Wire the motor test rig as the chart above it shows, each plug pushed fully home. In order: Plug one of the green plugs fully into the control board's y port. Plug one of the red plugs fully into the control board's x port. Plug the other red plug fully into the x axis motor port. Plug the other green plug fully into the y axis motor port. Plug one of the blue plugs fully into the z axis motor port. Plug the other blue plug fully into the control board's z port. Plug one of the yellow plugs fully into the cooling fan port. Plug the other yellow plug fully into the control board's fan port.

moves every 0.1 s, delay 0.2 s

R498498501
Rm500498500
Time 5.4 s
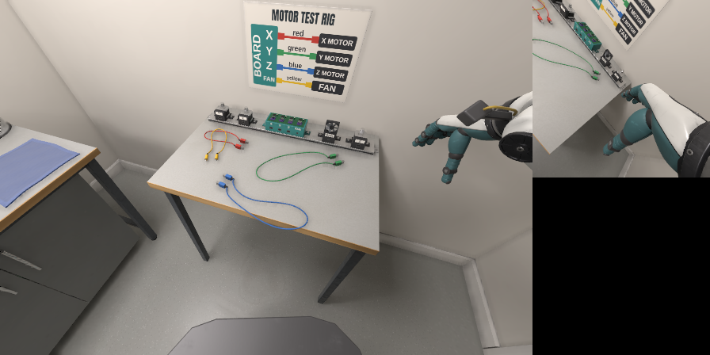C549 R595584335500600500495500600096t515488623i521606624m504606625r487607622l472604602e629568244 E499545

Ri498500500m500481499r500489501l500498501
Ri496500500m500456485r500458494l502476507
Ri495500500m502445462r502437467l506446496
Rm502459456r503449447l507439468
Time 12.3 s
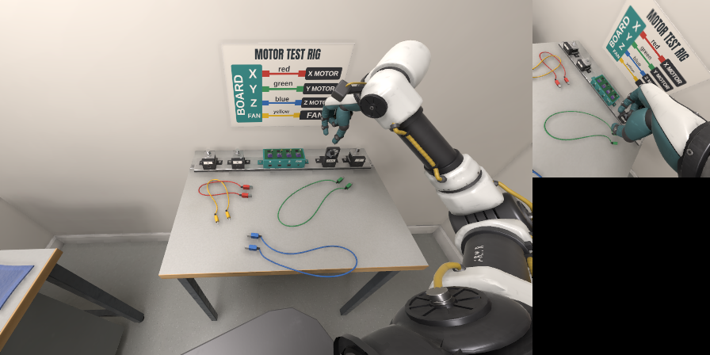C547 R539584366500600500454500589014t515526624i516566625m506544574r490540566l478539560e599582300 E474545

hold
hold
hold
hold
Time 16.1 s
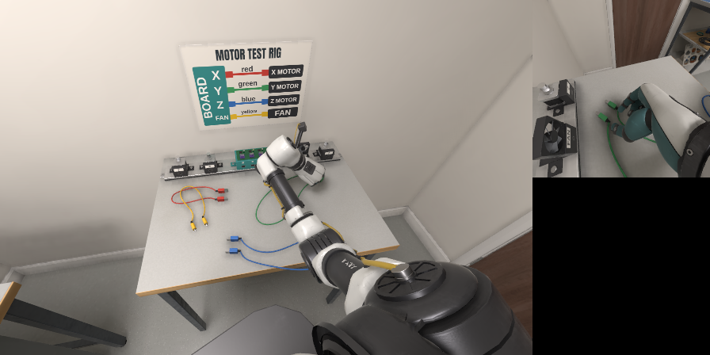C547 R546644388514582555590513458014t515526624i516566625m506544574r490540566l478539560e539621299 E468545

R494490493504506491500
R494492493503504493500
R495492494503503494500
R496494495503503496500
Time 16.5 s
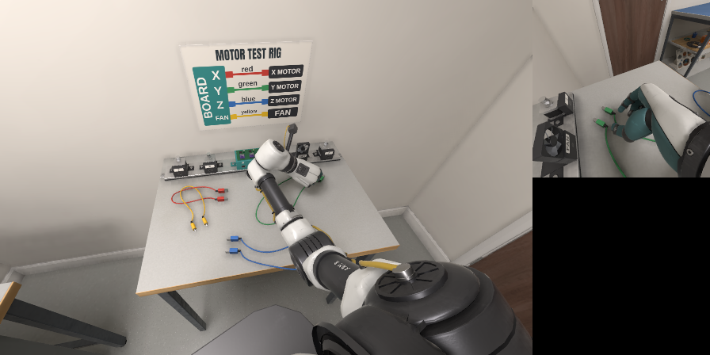C547 R545641386530576558587504451014t515526624i516566625m506544574r490540566l478539560e533621297 E468545

R498495496502502497500
R499496498
hold
hold
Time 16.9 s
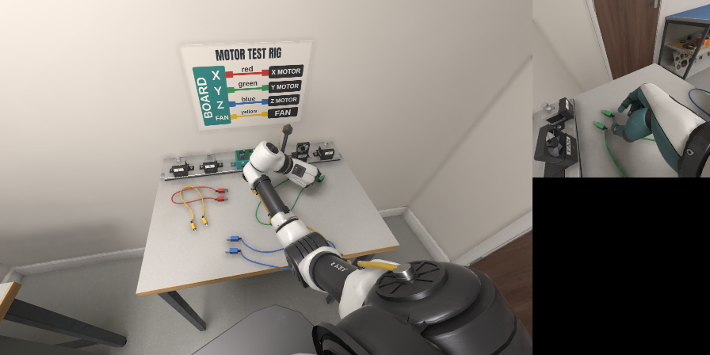C547 R544639384535572559586501448014t515526624i516566625m506544574r490540566l478539560e530621296 E468545

hold
hold
hold
R499497498
R499496497
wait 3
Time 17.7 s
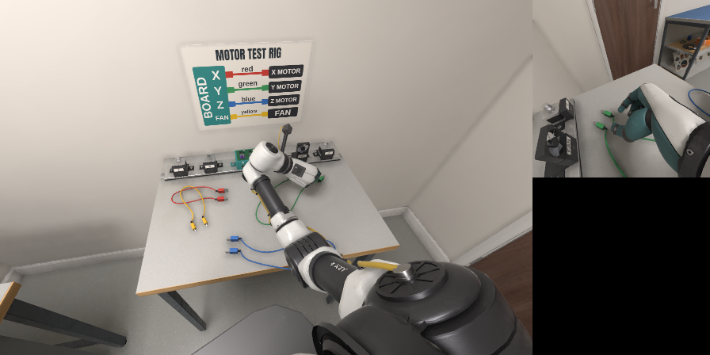C547 R544638384535572559586501448014t515526624i516566625m506544574r490540566l478539560e530622296 E468545

R506503503499502500500
R513509506498504501500
R521514511498506501500
R524517512498507502500
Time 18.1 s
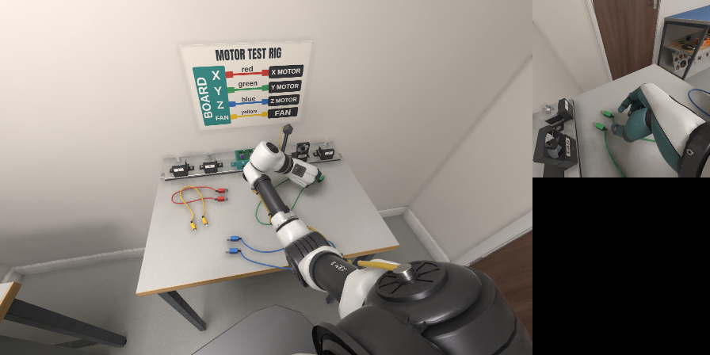C547 R545639385536573558585500447014t515526624i516566625m506544574r490540566l478539560e530621297 E468545

R525519513497507502500
R521519511497506502500
R514517506498504501500
R506515501
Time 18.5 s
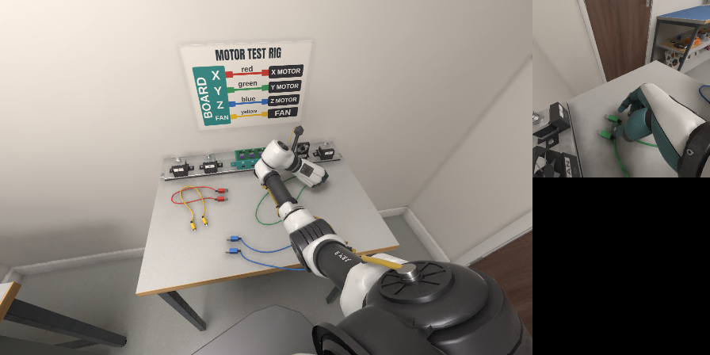C547 R554647390540576552580500439014t515526624i516566625m506544574r490540566l478539560e533617303 E468545

R501511499
R500508499
R499504499
hold
